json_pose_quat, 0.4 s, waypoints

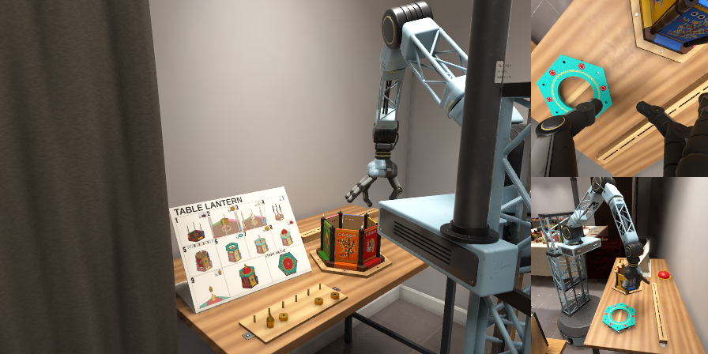R 720 -127 952, -3 3 -100, 35 94 2, 58, tips 0 -41 176, 30 125 157, 0 40 179, -30 125 157. Base. Camera -551 699 1377, 94 -26 -21, -27 -96 -2
{"arm": {"position": [0.720, -0.127, 0.952], "rotation": [0.019, -0.176, -0.984, -0.014], "gripper": 0.058, "thumb": [0.000, -0.041, 0.176], "index": [0.030, 0.125, 0.157], "middle": [0.000, 0.040, 0.179], "ring": [-0.030, 0.125, 0.157]}, "base": [0.000, 0.000, 0.000]}

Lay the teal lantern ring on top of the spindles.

{"arm": {"position": [0.761, -0.209, 0.909], "rotation": [0.003, -0.433, -0.901, -0.002], "thumb": [0.000, -0.042, 0.176], "index": [0.030, 0.124, 0.157]}}
